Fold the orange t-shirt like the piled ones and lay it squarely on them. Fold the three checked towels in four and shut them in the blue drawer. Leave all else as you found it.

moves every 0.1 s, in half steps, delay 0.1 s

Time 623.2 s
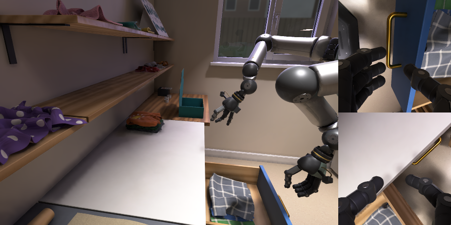C518 R565595503440579512566540563030t500475645i523603629m500523647r477603629e637496550 L621629409463593507409462518024t500522645i523480646m500480646r477480646e587525385

R492490520510490508500e522508518 L504538501501500506500e511540495
R493492516508492507500e522516518 L502534502501500506500e512538487
R497494513507492505500e518518517 L502526502
R498496509 L504516499500500502500
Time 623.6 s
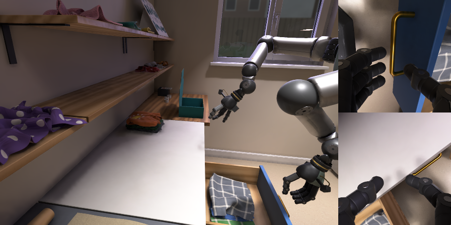C518 R563593507435575513559539571030t500475645i523603629m500523647r477603629e642497554 L622638409459591508411458517024t500522645i523480646m500480646r477480646e590534385

R500498500502498502500
hold
hold
hold
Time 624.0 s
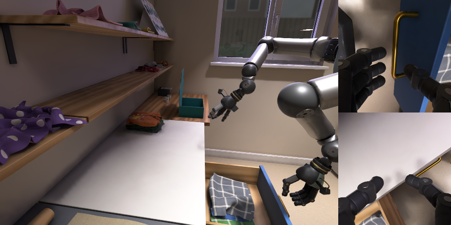C518 R562593508434574513558538572030t500475645i523603629m500523647r477603629e643498555 L622639409459591508411458517024t500522645i523480646m500480646r477480646e591536385

hold
hold
R501498496
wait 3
L502504498
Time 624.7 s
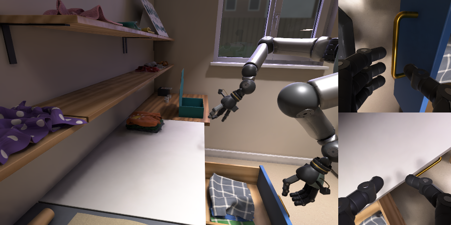C518 R562593508434574513558538572030t500475645i523603629m500523647r477603629e643499555 L622639409459591508411458517024t500522645i523480646m500480646r477480646e591536385

L499508496
L495512495e498498480
L493516495e497502470
L493520495e499502467
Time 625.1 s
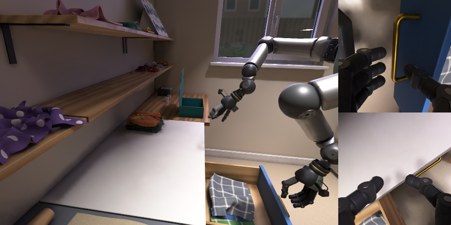C518 R562593508434574513558538572030t500475645i523603629m500523647r477603629e643499555 L621642409459591508411458518024t500522645i523480646m500480646r477480646e591536383

L491520496e499500469
L490518494500500500500e499498476
L493516495e498498482
L493512497e498496482
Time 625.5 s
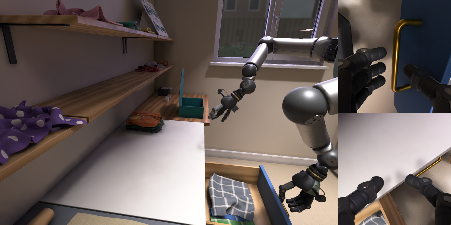C518 R562593508434574513558538572030t500475645i523603629m500523647r477603629e643499555 L618646408459591508411458518024t500522645i523480646m500480646r477480646e590537377

L495508497e501498485
Le500498490
L502500500
hold
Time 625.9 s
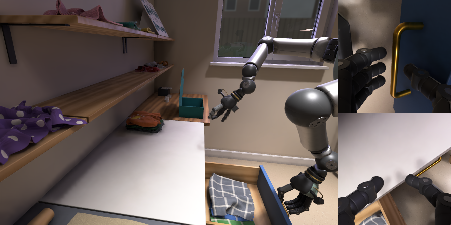C518 R562593508434574513558538572030t500475645i523603629m500523647r477603629e643499555 L617648408459591508411458517024t500522645i523480646m500480646r477480646e590538373

L502500500500500502500
hold
hold
Lt500498500i500501500m500501500r500501500
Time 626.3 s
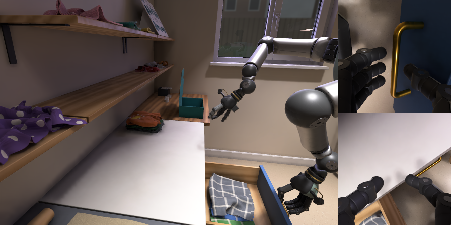C518 R562593508434574513558538572030t500475645i523603629m500523647r477603629e643499555 L617648408458591508411458517024t500522645i523480646m500480646r477480646e590538373

Lt500495500i500505500m500504500r500504500
hold
Lt500495500i500505500m500504500r500504500
Lt500495500i500505500m500504500r500504500
Lt500495500i500505500m500504500r500504500
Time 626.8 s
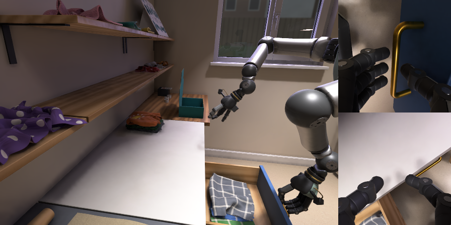C518 R562593508434574513558538572030t500475645i523603629m500523647r477603629e643499555 L617648408458591508411458517015t500517645i523485646m500484646r477484646e590538373

Lt500495500i500505500m500504500r500504500
Lt500495500i500505500m500505500r500504500
Lt500501500i500502500r500504500
L502498498i500500499m500505500r500504500
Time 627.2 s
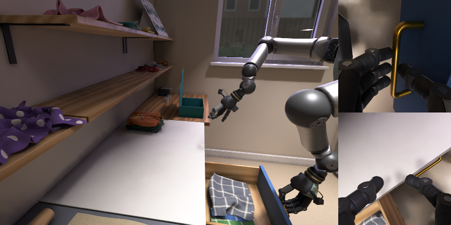C518 R562593508434574513558538572030t500475645i523603629m500523647r477603629e643499555 L617648408458591508411458517006t500513645i523489647m500489646r477489646e590538373

Lt500501499i500500499m500505500r500504500
Lm500500499r500504501
Lt500499499m500501499r500499500
Lt500493498i500503499m500504498r500502498
Lt500488496i500505498m500507498r500505497
Lt500487495i500507498m500508497r500507497
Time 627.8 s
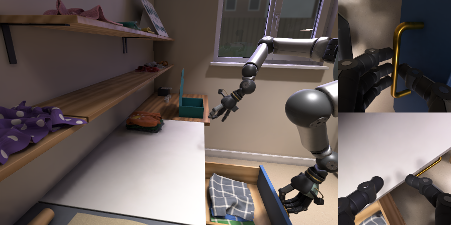C518 R562593508434574513558538572030t500475645i523603629m500523647r477603629e643499555 L618648408458591508411458517003t500512644i523490646m500491646r477492646e590538373

Lt500493497i500504499m500506498r500504499
Lt500499500i500502500m500504499r500501500
R502498498
Li500502499
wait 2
L492502502
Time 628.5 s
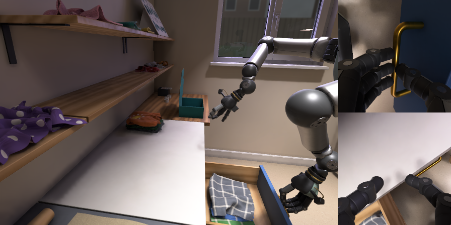C518 R562593508434574513558538572030t500475645i523603629m500523647r477603629e643499555 L618648408458591508411458517000t500510644i523491646m500492647r477493646e590538373

L482502504501500504500e498494490
L470502504502500508500e501498477
L457502507502498510500e499496476
L449502509503498512500m500505498e498494480
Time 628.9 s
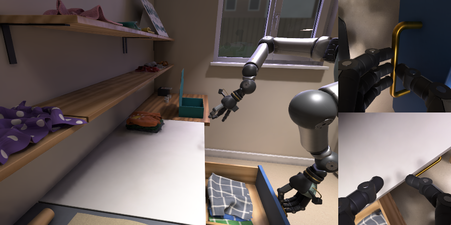C518 R563593507434574513557538572030t500475645i523603629m500523647r477603629e643498555 L615648408456589509412455517001t500510644i523490646m500491647r477492646e590538370

L445502510503498512500e496490482
L445502510503500514500e497488488
L445502510503500514500m500505498e496488493
L445502510503500514500e498488498
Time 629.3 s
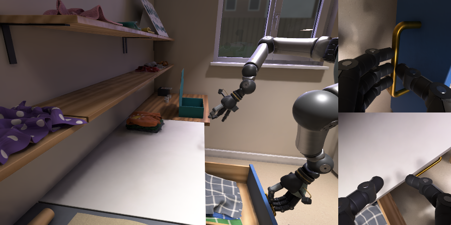C518 R562593507434574513557538572030t500475645i523603629m500523647r477603629e643498555 L605648410449586510416448517001t500510644i523490646m500491646r477492646e590537365

L443502510503500516500e497486513
L445502512503498516500e494486528
L443502512503498516500e494486536
L445502512503500516500e495486532
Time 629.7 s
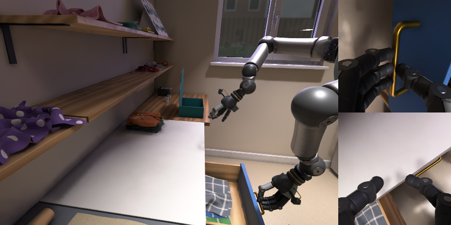C518 R562593507434574513558538572030t500475645i523603629m500523647r477603629e643498555 L595648412442580511421441515001t500510644i523490646m500492646r477492646e589535366

L443502512504500518500e499494513
L445502512503498516500t500499499e501504487
L445502510503498516500e504512471
L445502510503500516500e509518465
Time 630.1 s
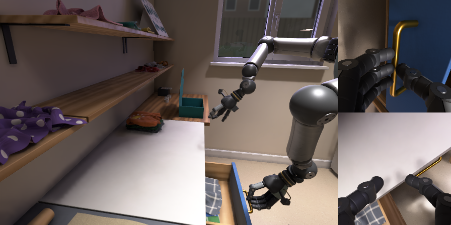C518 R562593507434574513557538572030t500475645i523603629m500523647r477603629e643498555 L585649414433574513428432514001t500511644i523491646m500492646r477492646e589535368

L447502510503500516500e510520469
L444500508503500514500i500501500e510520481
L444500508503500514500e507514494
L443500510503500514500m500503500e505512503
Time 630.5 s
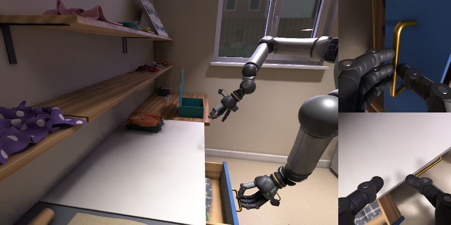C518 R562593507434574513558538572030t500475645i523603629m500523647r477603629e643499555 L575649416427567514435426513001t500511644i523491646m500492646r477492646e591539360

L443500510503500514500e505512505
L445500510505500513500e506512507
L445500510505498513500
L445500512503498512500
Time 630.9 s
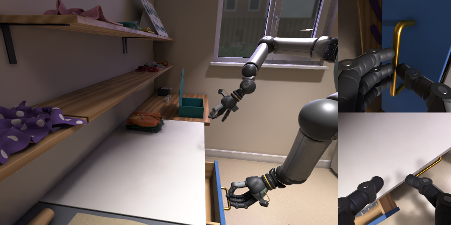C518 R562593507434574513558538572030t500475645i523603629m500523647r477603629e643498555 L565649418421560515441420512001t500511644i523491646m500493646r477492646e592541361

L445500512503500512500e505512511
L449500511503500512500e506514509
L453498510505500511500e506512509
L463498508504500507500e506512507
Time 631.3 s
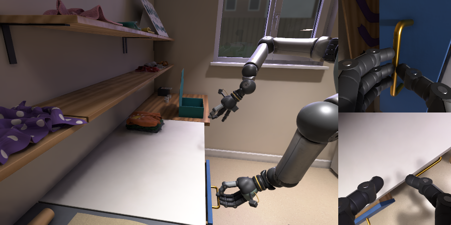C518 R562593507434574513558538572030t500475645i523603629m500523647r477603629e643499555 L555649420417553516448415511001t500511644i523491646m500493646r477492646e593544363

L471498506501500506500e506512501
L480498504
hold
hold
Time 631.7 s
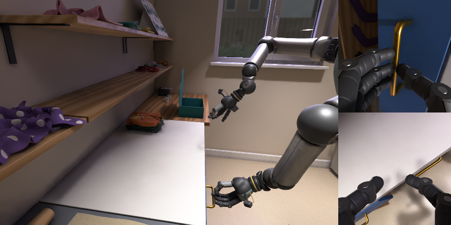C518 R562593507434574513558538572030t500475645i523603629m500523647r477603629e643499555 L551649420415551516450414510001t500511644i523491646m500493646r477492646e594545364

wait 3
L485498505
L477498507e505508493
L471498506e508512488
L471498506i500502499e508512490
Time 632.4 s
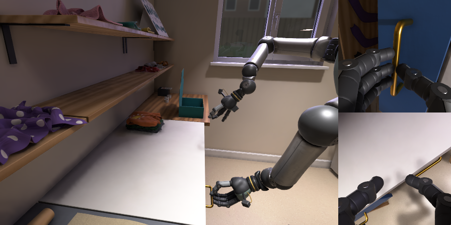C518 R562593507434574513558538572030t500475645i523603629m500523647r477603629e643499555 L549649421415551516450414510001t500511644i523491646m500492646r477492646e594546363

L473496506e507510492
L475498506e507510492
L475498506e507512494
L477496505e507512494
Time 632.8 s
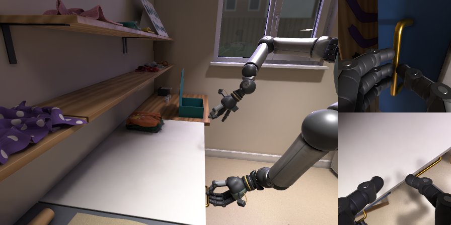C518 R562593507434574513558538572030t500475645i523603629m500523647r477603629e643498555 L545649422415551516450414510001t500511644i523491645m500492646r477492646e596548361

L479498507e507512494
L481498506e507512494
L483496506e507510496
L487498505e507510496
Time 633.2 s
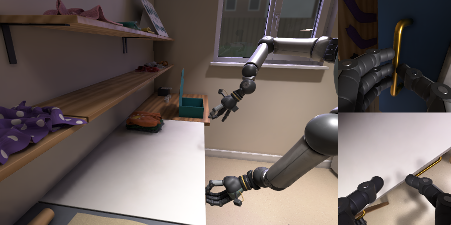C518 R562593507434574513558538572030t500475645i523603629m500523647r477603629e643499555 L542649422415551516450414510001t500511644i523491645m500492646r477492646e597550359

L489498505
hold
hold
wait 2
L493498504
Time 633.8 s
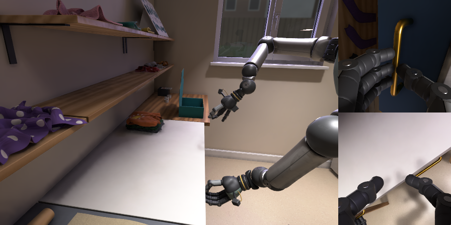C518 R562593507434574513558538572030t500475645i523603629m500523647r477603629e643498555 L541649422415550516451414510001t500511644i523491645m500492646r477492646e598551358

L491498504e507510496
L489498505e509512494
L490498502i500501500m500504498e509512494
L490498502e507510496
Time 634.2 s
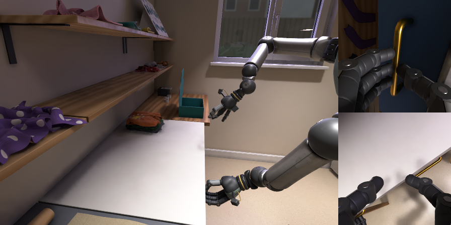C518 R562593507434574513558538572030t500475645i523603629m500523647r477603629e643498555 L540649423415550516451414510001t500511644i523491645m500492646r477492646e599552357

L488498503e508510498
hold
hold
hold
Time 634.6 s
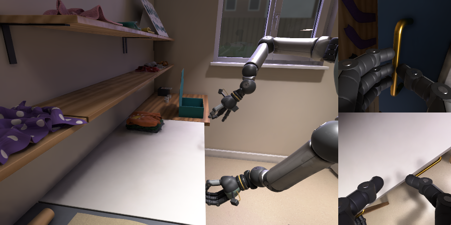C518 R562593507434574513558538572030t500475645i523603629m500523647r477603629e643498555 L540649423415551517451414510001t500511644i523491646m500492646r477492646e600553356

L495494503t500499500i500501500m500502500r500501500
L498492500t500499500i500501500m500500501r500501500
L500492500t500501500i500499500m500499500r500499500
L502492502
L506490501t500502500i500499499m500500499r500499499
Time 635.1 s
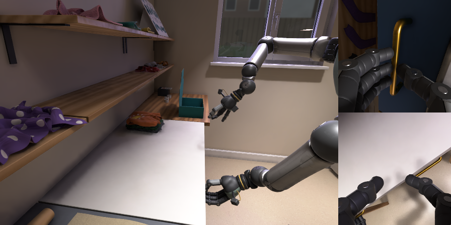C518 R562593507434574513558538572030t500475645i523603629m500523647r477603629e643498555 L540648423415550517451414510004t500511644i523489646m500490647r477490647e600553356

L514488497t500502500i500499499m500500499e504504489
L525486492t500506500i500495500m500495499r500495500e508508480
L533484491t500510501i500491501m500490501r500489501e509508477
L527482494500500500500t500513501i500488501m500487501r500487501e508504482
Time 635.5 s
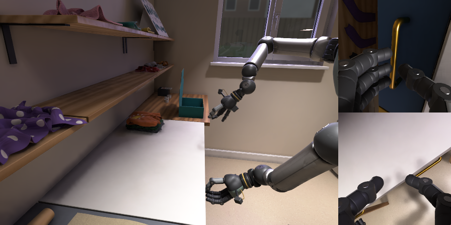C518 R562593508434574513558538572030t500475645i523603629m500523647r477603629e643499555 L544646422415550517451413510010t500515644i523486646m500488646r477488646e600553354

L525486494t500514501i500487501m500486501r500487500e507502484
L529482492500498498500t500514500i500487500m500487500r500487499
L537476492t500513500i500488500m500488500r500488500e500494484
L539470491500500498500t500513500i500488500m500488500r500488500e499490484
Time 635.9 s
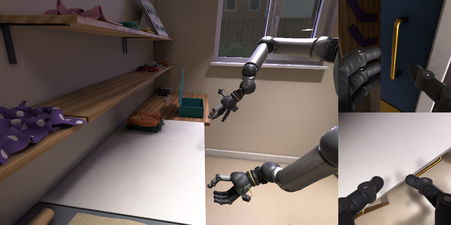C518 R562593507434574513558538572030t500475645i523603629m500523647r477603629e643499555 L550642421416551516450414510041t500530645i523471647m500472647r477472646e601553350

L541468489t500513500i500488500m500488500r500488500
L537462490500500498500t500513500i500488500m500488500r500488500
L533460493499500496500t500513500i500488500m500488500r500488500
L533458491t500510500i500490500m500490500r500490500
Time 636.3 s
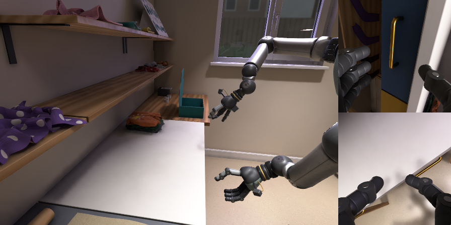C518 R562593507434574513558538572030t500475645i523603629m500523647r477603629e643498555 L558635419417553516448415510069t500545645i523457647m500458647r477457647e599549347

L532454489500500498500t500506500
L526450490500500498500
L525448491499500496500
L519450492
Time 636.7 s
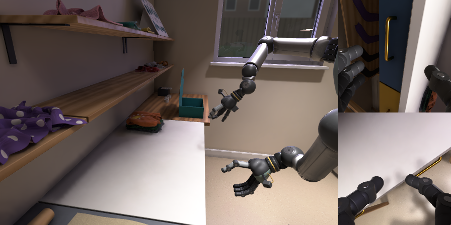C518 R562593507434574513558538572030t500475645i523603629m500523647r477603629e643498555 L564624417418555516446416511084t500552645i523449647m500450647r477450647e595542347

L514448491500498498500
L511448494
L507446494500500498500
L505448495
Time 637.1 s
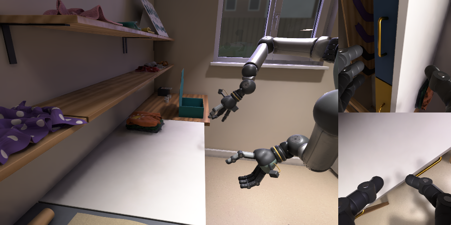C518 R562593507434574513558538572030t500475645i523603629m500523647r477603629e643498555 L567613416419557516445417511085t500552645i523449647m500450647r477450647e591533348

L505454493
L505464497500500500500
L504474499
L503486497
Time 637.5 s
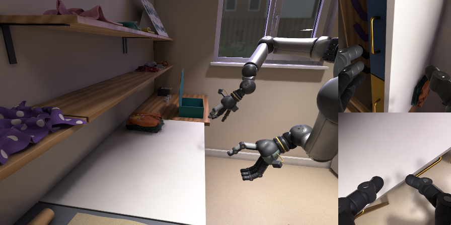C518 R562593507434574513558538572030t500475645i523603629m500523647r477603629e643498555 L567605415420557516444418511085t500552645i523449647m500450647r477450647e589525346

L503494497
hold
hold
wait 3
L506500499
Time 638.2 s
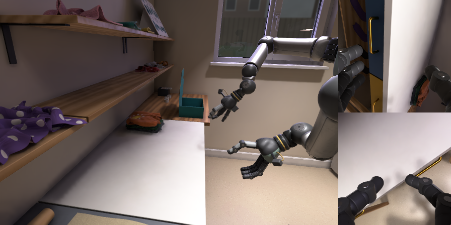C518 R562593507434574513558538572030t500475645i523603629m500523647r477603629e643498555 L567603415419557516444418511085t500552645i523449647m500450647r477450647e589524345

hold
L506498499
hold
hold
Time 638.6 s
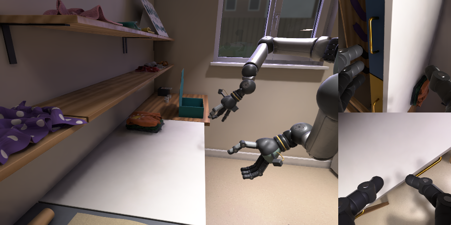C518 R562593507434574513558538572030t500475645i523603629m500523647r477603629e643498555 L567604415419557516444418511085t500552645i523449647m500450647r477450647e589523346

R506496499t500497500m500503499 Lt500503500i500498500m500497500r500497500
R508496498t500493500m500507499 L506496499500500498500t500506500i500494500m500494500r500494500
R512494499500500498500t500490500m500510500 L505494497t500509500i500491500m500491500r500491500
R516492499499500496500t500489500m500511500 L505494495t500511500i500489500m500489500r500489500
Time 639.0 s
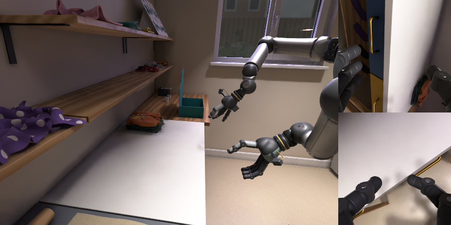C518 R563593507435575513558538572038t500472645i523603629m500527646r477603629e643498555 L567603415420558515443419511092t500555645i523446647m500446647r477446647e590525344

R516492499t500488500m500512500 L505492497500500498500t500512500i500489500m500489500r500489500
R518494498499500496500t500488500m500512500 L507492496t500512500i500489500m500489500r500489500
R520492496499500496500t500487500m500512500 L507492496500500498500t500512500i500491500m500490500r500489500
R518490498499500496500t500487500m500512500 L506490499i500493500m500493500
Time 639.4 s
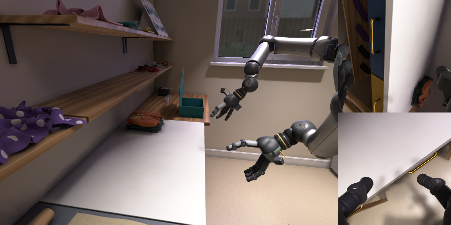C518 R567592507437576512559537572065t500459645i523603629m500541647r477603629e644497556 L568602414421559515442419512120t500569645i523431647m500431647r477431647e592526339

R518492500499500496500t500487500m500512500 L507492494500500498500
R518492498499500496500t500488500m500511500 L505492497m500499500
R520492498499500496500t500488500m500511500 L507494496502500498500
R520492498499500496500t500487500m500511500 L505492497502500498500
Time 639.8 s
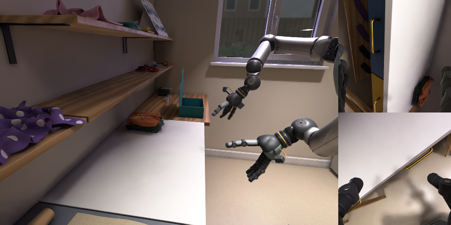C518 R570590507439578512560536572093t500444645i523603629m500555647r477603629e646496557 L568600414422560515441420512126t500576645i523426647m500426647r477426647e594528335

R520492498499500496500t500487500m500512500 L507492496500500498500
R518490498499500496500t500489500m500511500 L505492497
R518490498501500496500t500492501m500510500 L505492497500500498500
R518492498501500496500t500494500 L505492497
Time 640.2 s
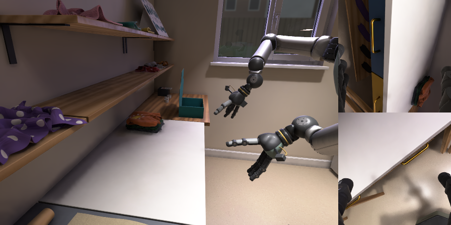C518 R574589507441580511561535572123t500430645i523603629m500570647r477603629e648495558 L568599413423561515440421512126t500576645i523426647m500426647r477426647e597531331

R518492496499500496500t500495500 L507492496500500498500
R518492498499500496500t500497499 L506492499
R520492498499500496500 L505492497500500498500
R520492498499500496500 L505492497
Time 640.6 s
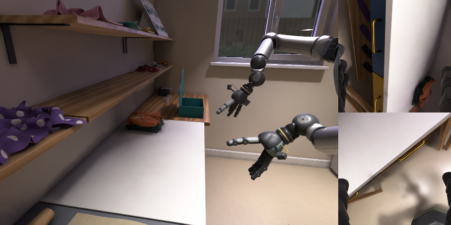C518 R578587506444582511562533572126t500425645i523603629m500574647r477603629e648493558 L569598413424563514438422512126t500576645i523426647m500426647r477426647e601534327

R518492498 L507494496500500498500
R516494499499500496500 L506492499
R512494499 L505496497
R508494498 L503496497500500500500
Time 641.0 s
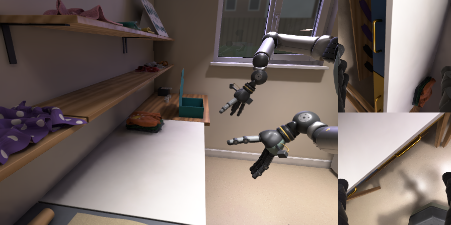C518 R582586506446584510562532571126t500424645i523603629m500574647r477603629e650492559 L569596412424564514437423512126t500576645i523426647m500426647r477426647e605538323

R506498499
hold
L504498501
R502498500
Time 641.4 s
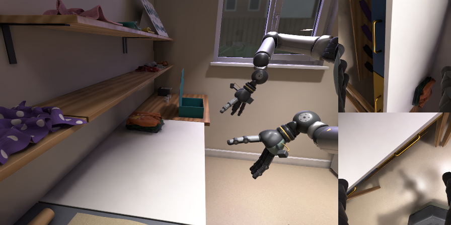C518 R582586506446584510563532571126t500424645i523603629m500574647r477603629e650492559 L569596412425564514437423512126t500576645i523426647m500426647r477426647e606539322

hold
hold
hold
R502498500
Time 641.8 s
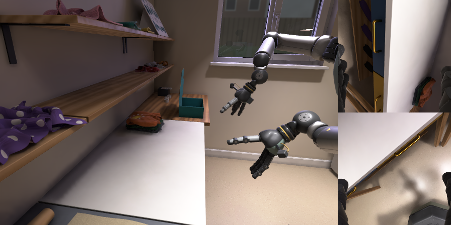C518 R582586506446584510563532571126t500424645i523603629m500574647r477603629e650492559 L569596412425564514437423512126t500576645i523426647m500426647r477426647e605539323

hold
hold
hold
R502498500
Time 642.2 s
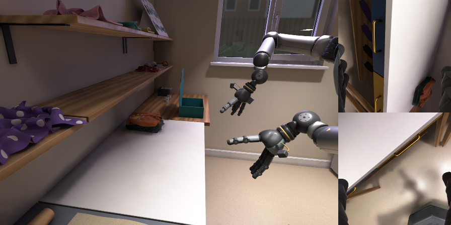C518 R582586506446584510563532571126t500424645i523603629m500574647r477603629e650492559 L569596412425564514437423512126t500576645i523426647m500426647r477426647e605539323

hold
hold
hold
hold
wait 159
done
